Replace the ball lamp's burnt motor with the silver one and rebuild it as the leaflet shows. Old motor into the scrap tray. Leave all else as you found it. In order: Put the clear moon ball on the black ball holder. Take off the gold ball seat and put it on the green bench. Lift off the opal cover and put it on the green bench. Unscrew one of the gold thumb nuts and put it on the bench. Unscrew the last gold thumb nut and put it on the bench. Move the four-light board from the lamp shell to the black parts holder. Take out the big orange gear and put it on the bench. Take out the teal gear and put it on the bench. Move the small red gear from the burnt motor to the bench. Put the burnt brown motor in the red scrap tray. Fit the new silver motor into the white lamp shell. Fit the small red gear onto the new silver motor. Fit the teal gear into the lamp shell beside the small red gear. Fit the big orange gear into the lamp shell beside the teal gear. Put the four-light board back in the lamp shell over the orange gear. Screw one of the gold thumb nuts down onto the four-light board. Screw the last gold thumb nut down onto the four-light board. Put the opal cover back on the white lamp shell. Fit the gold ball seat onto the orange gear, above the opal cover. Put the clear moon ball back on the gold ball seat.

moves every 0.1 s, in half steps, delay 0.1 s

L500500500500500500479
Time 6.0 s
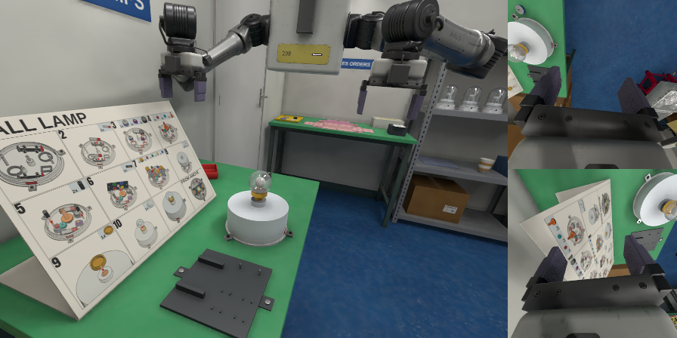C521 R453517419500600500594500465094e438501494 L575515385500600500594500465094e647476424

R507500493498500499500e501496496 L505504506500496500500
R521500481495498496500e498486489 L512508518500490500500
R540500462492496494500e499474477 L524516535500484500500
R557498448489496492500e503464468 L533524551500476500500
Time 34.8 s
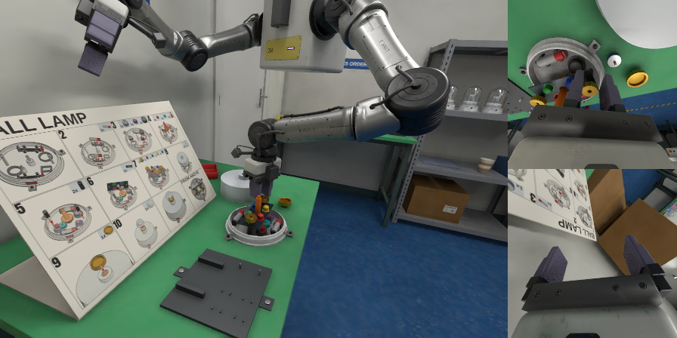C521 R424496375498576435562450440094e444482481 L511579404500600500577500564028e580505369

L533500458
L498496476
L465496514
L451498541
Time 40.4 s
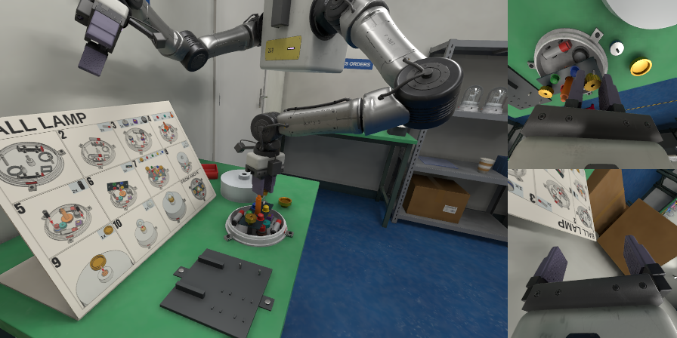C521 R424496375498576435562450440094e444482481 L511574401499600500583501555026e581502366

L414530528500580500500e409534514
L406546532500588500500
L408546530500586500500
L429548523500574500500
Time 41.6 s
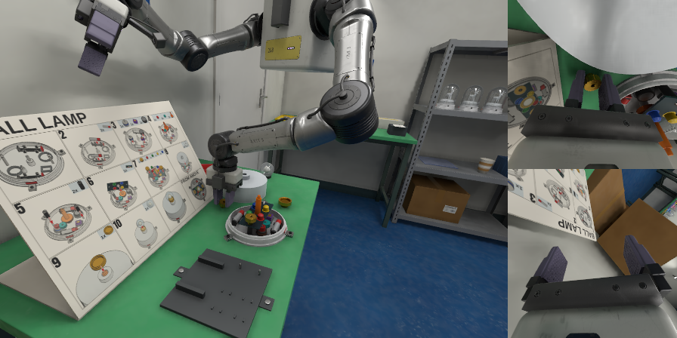C521 R424496375498576435562450440094e444482481 L484590410500600500594500465026e551513375

hold
L500498500
hold
hold
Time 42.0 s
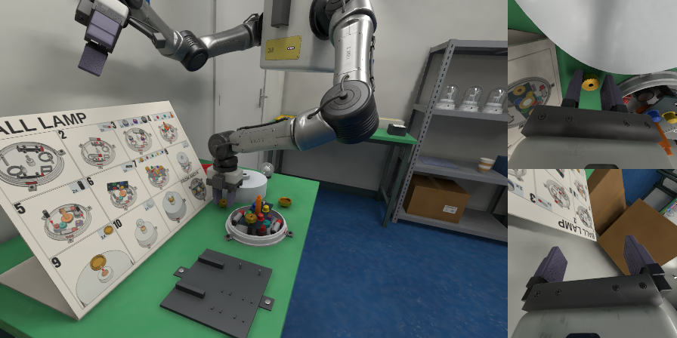C521 R424496375498576435562450440094e444482481 L484590410500600500594500465032e551513375

hold
L500500500500500500510
hold
hold
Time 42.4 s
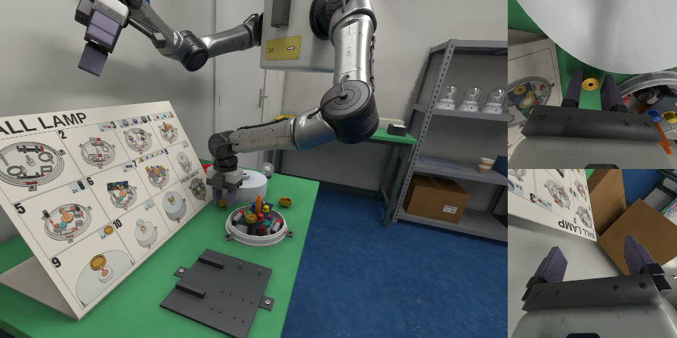C521 R424496375498576435562450440094e444482481 L484590410500600500594500465032e551513375

hold
hold
hold
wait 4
L500486500
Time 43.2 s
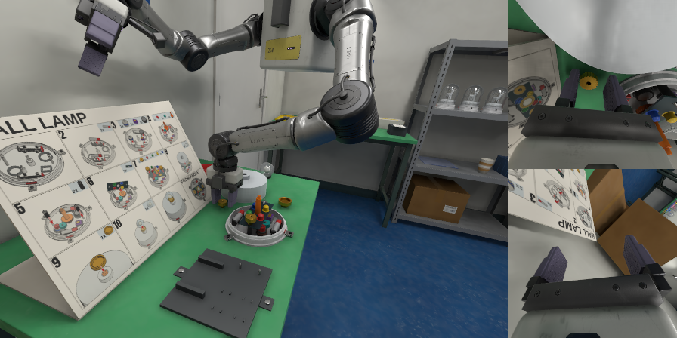C521 R424496375498576435562450440094e444482481 L484590410500600500594500465042e551513375

L500472500
L498456498e501478482
L502446496500498500490e503474478
L511438481
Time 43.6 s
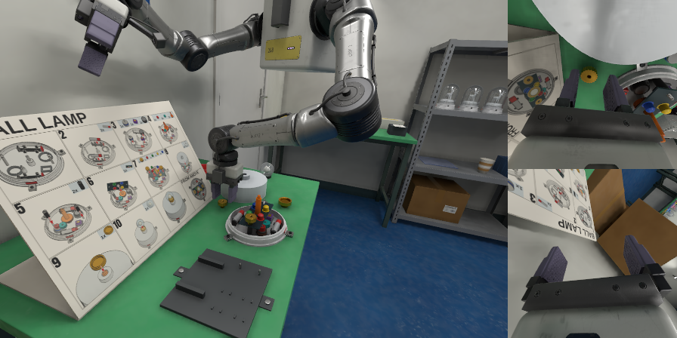C521 R424496375498576435562450440094e444482481 L484585410500600500594500465042e551511373

L524440462
L534454442
L537470427
L541480425
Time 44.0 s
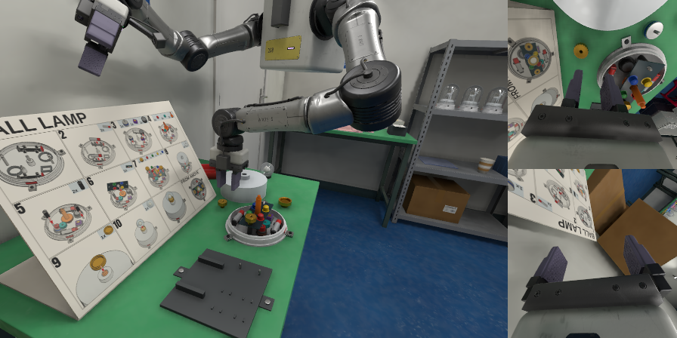C521 R424496375498576435562450440094e444482481 L488573402500600500594500465032e558503366

L543480427
L543480425
L541484425e547452479
L538510431
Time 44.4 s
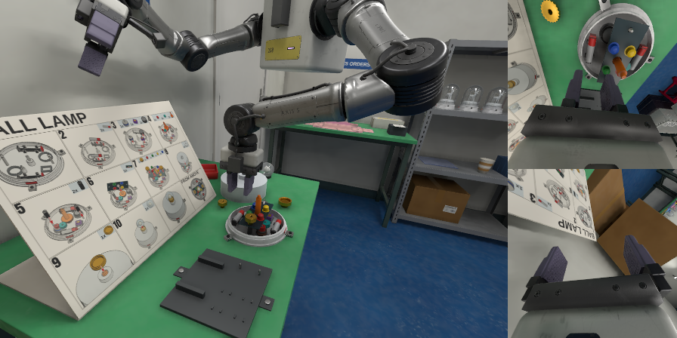C521 R424496375498576435562450440094e444482481 L497568386500600500594500465032e570494361

L530538444
L518552471
L505548490
L500534500
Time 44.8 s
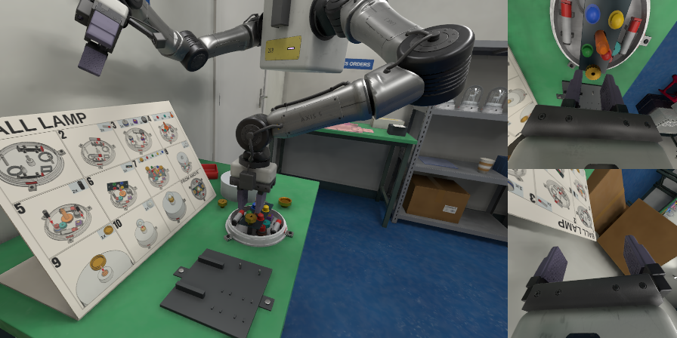C521 R424496375498576435562450440094e444482481 L504574375500600500594500466032e575491359

L500518500500500500468
L500508500
hold
hold
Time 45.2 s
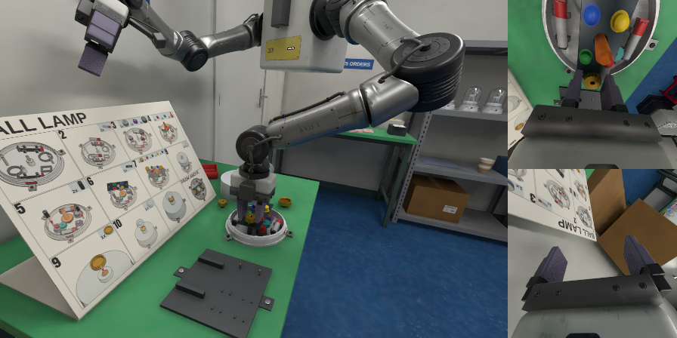C521 R424496375498576435562450440094e444482481 L504579374500600500594500465032e574493361

L500500500
hold
hold
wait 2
L498500500500462500500
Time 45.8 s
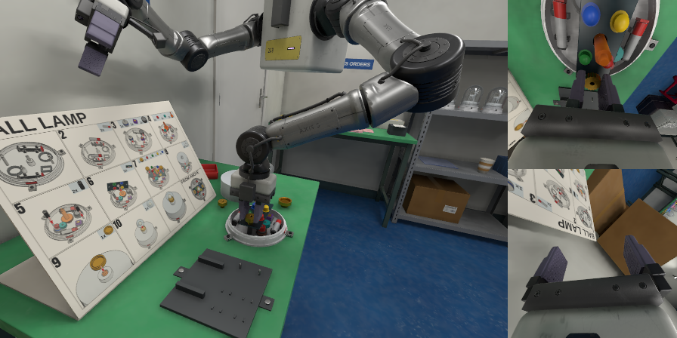C521 R424496375498576435562450440094e444482481 L504579374500600500594500465024e574493361

L498500500500424500500
L498500500500406500500
L498500500500404500500e506508506
L500500500500406500500
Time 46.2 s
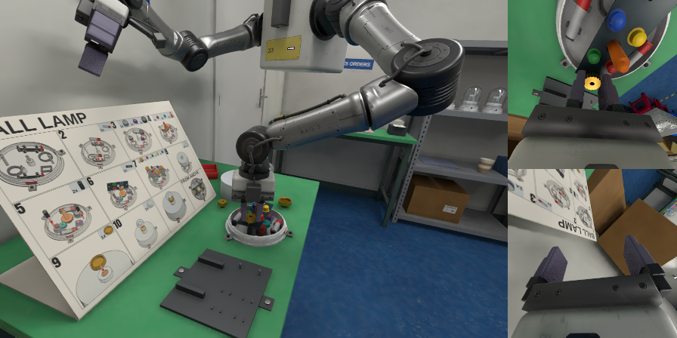C521 R424496375498576435562450440094e444482481 L504579375500600500600500509024e575495362

L500500500500410500500
L500500500500432500500
L500500500500460500510
L500500500500482500504
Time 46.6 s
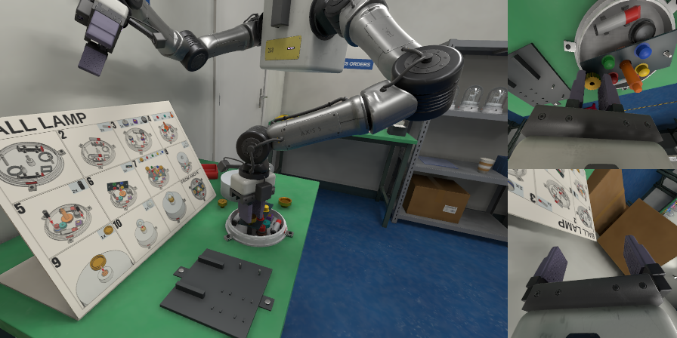C521 R424496375498576435562450440094e444482481 L504579374500600500575500566024e577497363

hold
hold
hold
hold
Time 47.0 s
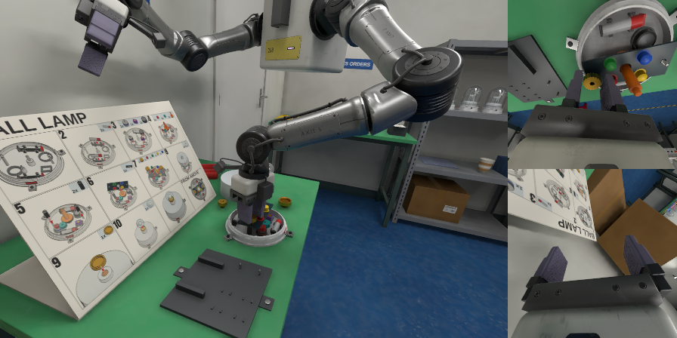C521 R424496375498576435562450440094e444482481 L504579374500600500570500572032e577498363

hold
hold
L482498507
L469496514
L483500521
